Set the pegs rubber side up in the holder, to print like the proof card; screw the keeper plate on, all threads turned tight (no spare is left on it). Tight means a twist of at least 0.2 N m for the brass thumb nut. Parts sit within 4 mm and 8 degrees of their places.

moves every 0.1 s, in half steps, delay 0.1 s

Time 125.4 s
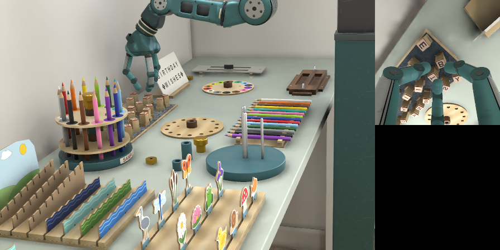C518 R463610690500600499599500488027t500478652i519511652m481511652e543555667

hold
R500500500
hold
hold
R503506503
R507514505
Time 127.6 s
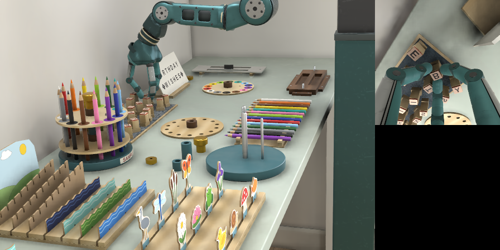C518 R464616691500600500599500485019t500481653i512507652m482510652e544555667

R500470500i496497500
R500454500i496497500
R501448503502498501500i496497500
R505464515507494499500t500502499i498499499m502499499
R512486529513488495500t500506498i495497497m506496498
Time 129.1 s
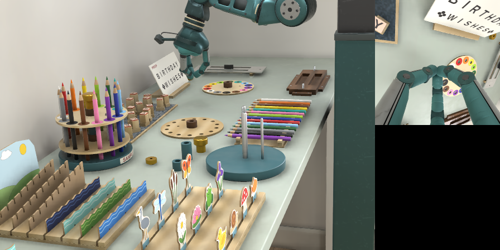C518 R500605702497589546553463576000t500491654i506503653m491505653e566556657

R604498526511426468500t500506497i494496496m506497497
R596498536509434467500
R596500546510442470500t500506497m505497497
R601502555512448470500
R603502549515442465500
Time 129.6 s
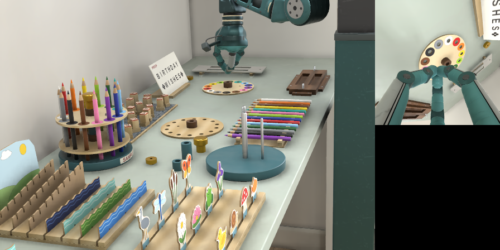C518 R526605710490586550490449586000t500492653i505503653m492504653e571554646

R602502540511434457500t500505497
R602502542506436450500i495497497
R600504552499442445500
R594502570496442446500
R591502583492438451500
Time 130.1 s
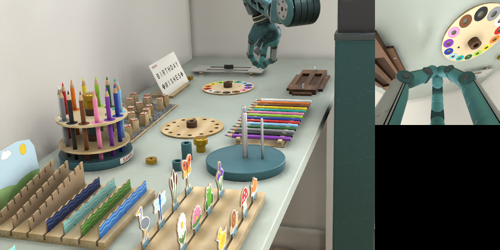C518 R552605721495588548430463561000t500492653i506503653m492504653e565553642

R589502593485436457500t500505498
R586500596478438460500
R578500593473440465500t500504497
R567500584470440472500t500504497i496497497
R558502563466442477500
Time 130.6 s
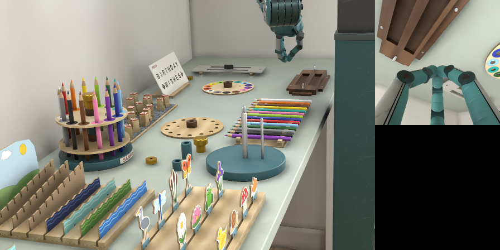C518 R574606743502595530401497515000t500491653i506503653m492504653e558556660

R550502540465448481500
R542500509468460484500t500504498
R536498487473472487500m504498497
R526498478480484490500
R518500484488492493500m504498498
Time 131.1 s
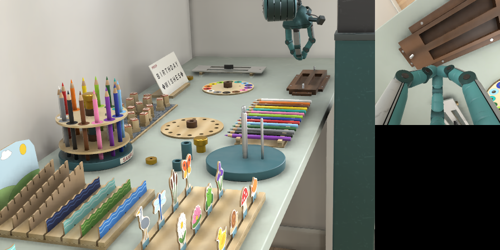C518 R585607747509600503403509477000t500491652i506503653m492504652e559555675

R509510493
R503522499
R500524500500500500500i496498498m504498498
R500518500
R500510500
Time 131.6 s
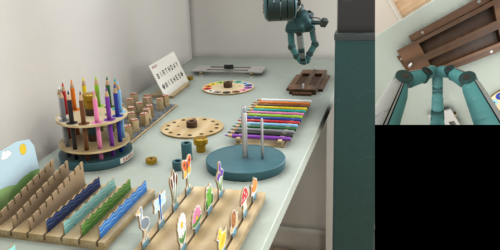C518 R587610745511599500404510475000t500491652i506503653m492504652e559555675

Rt500503498
hold
hold
R485498515509504504500t500502498i498499498m502499498
R470496526520512508500t500494500i506503500m496502500
R456494523533530514500t500486500i514508500m490506500
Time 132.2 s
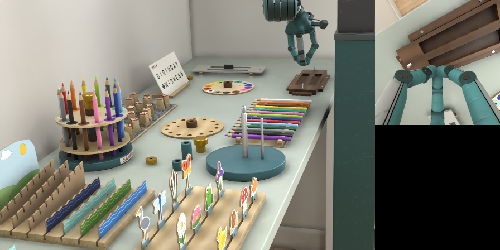C518 R586611746510600502403510476000t500491652i506503653m492504652e559555675

R446494504542548518500t500485501i516509501m488507501
R432494465548562524500t500489500
R421494430548572531500t500496500i506503500
R411496411544574534500m498501500
R406496413537572535500t500501500i499500500
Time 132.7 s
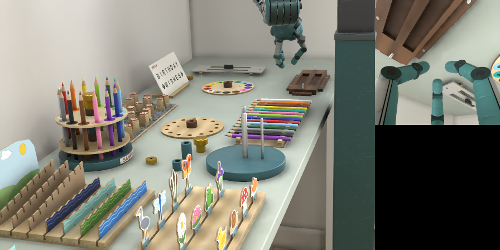C518 R570610743501593536402493521031t500475652i521512653m480511653e558556660

R402496418523576538500
R403494427510578543500
R400492432504578552500t500501500
R397494435502576557500
R396496437496576557500i499499500m501500500
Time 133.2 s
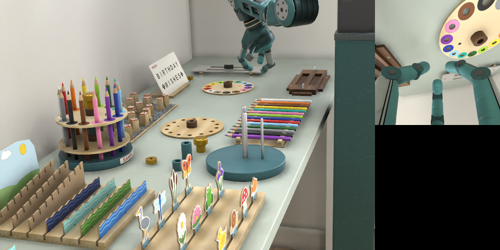C518 R545608723503584554445456572030t500476652i520512653m480512653e566554647

R397500440488578554500
R397502446487580551500
R396504452490582550500
R395506450493586547500
R394506447493586543500
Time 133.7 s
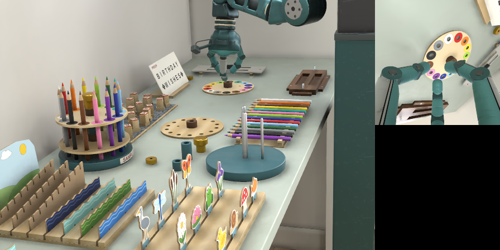C518 R519608708501587548526453584029t500477652i519511653m481511653e571554649

R389506449488586538500
R384504456485588537500
R389504465477588534500
R399502467470586531500
R417502455460580529500
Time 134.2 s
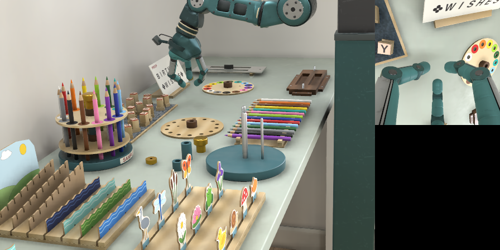C518 R492609695507593535590479539029t500477652i519511653m481511653e566556659

R433502442455572525500
R443506459463550517500
R442506489476528510500
R441508517490514504500
R444508531495508502500
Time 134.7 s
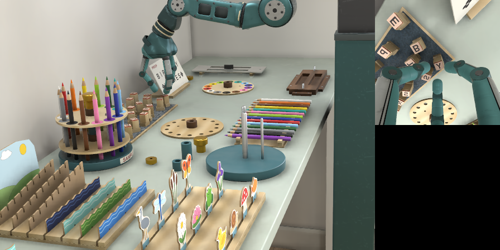C518 R476611685501600503600499491029t500477652i519511653m481511653e554556663

R456508532500504500500
R470504524500504500500
R486502512
hold
hold
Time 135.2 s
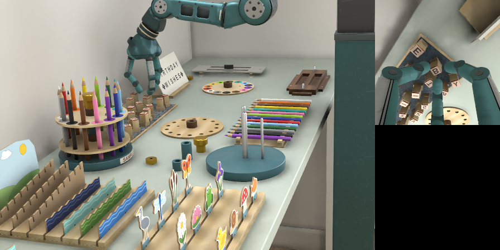C518 R464612691501600499599499485029t500477652i519511653m481511653e543555667

R501492498502488501500
R499486497502476501500
R497488497502460501500
R499494497500450500500
R499500497500452500500
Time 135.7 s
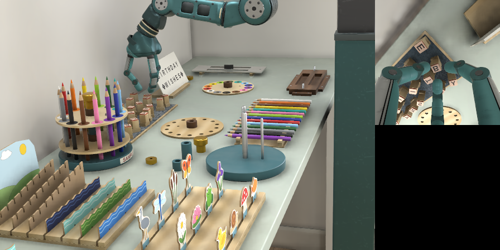C518 R464610691500600501600500501029t500477652i519511653m481511653e543555667

R499504497500460500500
R499508497500470500500
R499510497500480500500
R501508498500490500500
hold
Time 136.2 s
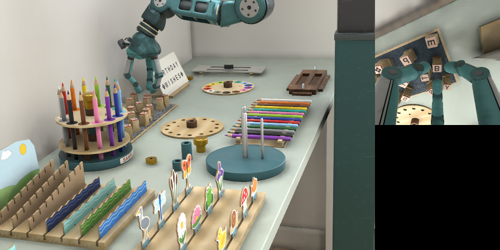C518 R464612690500600501594500533029t500477652i519511653m481511653e541554669

hold
hold
R499510502498500499500
R499520502498498499500
R499522502
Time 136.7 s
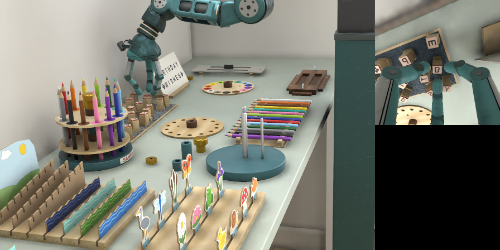C518 R464613690500600500594500535029t500477652i519511653m481511653e541554669

R500516500
R500508500
hold
hold
Rt500502501i497498500m503498500
Rt500504501i495497500m505497500
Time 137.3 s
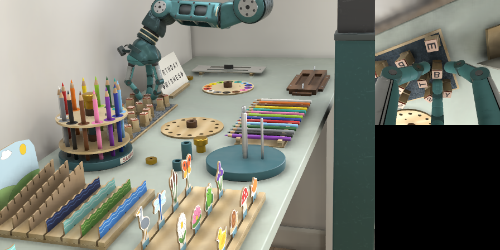C518 R464616690500600500594500535029t500477652i519511653m481511653e540554670

Rt500505500
Rt500506500i495497500m505497500
Rm505497500
Rt500502499i498499499m502499499
Rt500505497i493496496m505497497
Rt500508495i489494493m509495494
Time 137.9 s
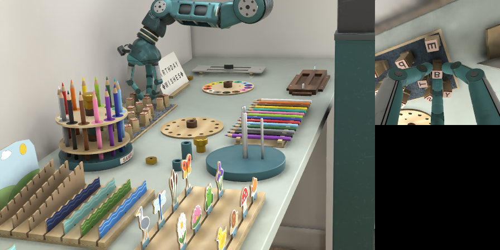C518 R464616690500600500594500535019t500482654i515509654m486508654e540554670

Rt500509496m510494494
Ri490494495m509495495
Rt500507497i492495496m507496497
Rm506496497
hold
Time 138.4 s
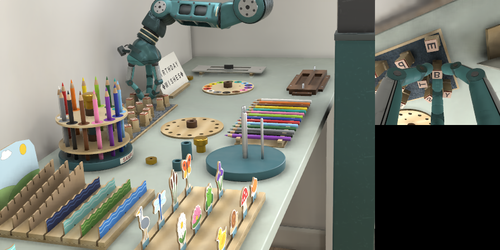C518 R464616690500600500594500535016t500482652i514508652m487508652e540554670

R500498500
R500486500
R500470500
R500454500
R503448499
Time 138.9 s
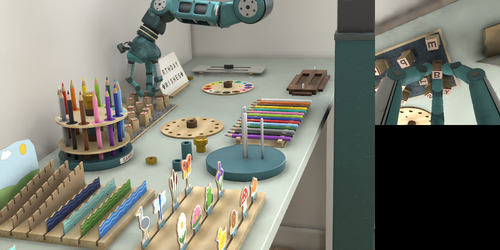C518 R464614690500600500594500535017t500482652i514508652m487508652e541554670

R515462495
R532482490
R557492483
R572490482502498501500
R570492510514488502500
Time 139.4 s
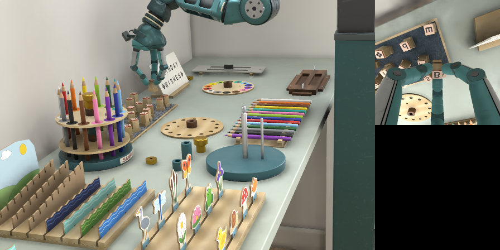C518 R470605688500600500594500535017t500482652i514508652m487508652e546555667

R557494539529474503500i491494495m507496496
R554498548540454502500t500509497i490493495m509495496
R563500541546436500500t500507497i492494496m506496497
R579502533545424497500i492494496
R594500528542420492500i492494496
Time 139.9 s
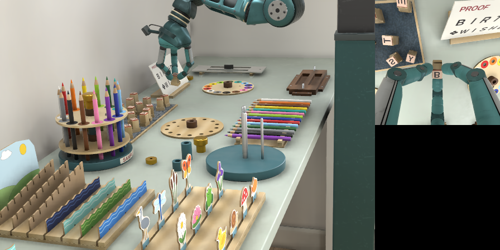C518 R487604696493596525578489561016t500482653i514508652m487508652e561556660

R602498530537420485500t500508496i491493495m507496496
R602500536533418477500t500509496i490493495m508495496
R600502542530420469500i489492494m509494495
R598502545528422464500i489492494
R602502551528422460500t500509496i489492494
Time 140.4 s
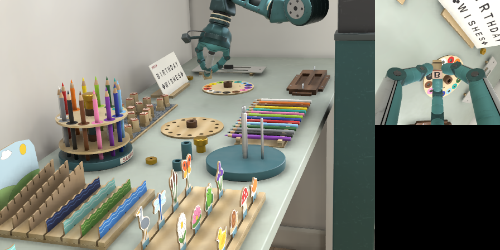C518 R512603705479587545516458589016t500482652i514508652m487508652e571554647

R605502555527424457500i489492494
R606502557521424455500i489492494
R604502558516426450500i489492494
R598502560514426450500i489492494
R593502563514424452500i489492494
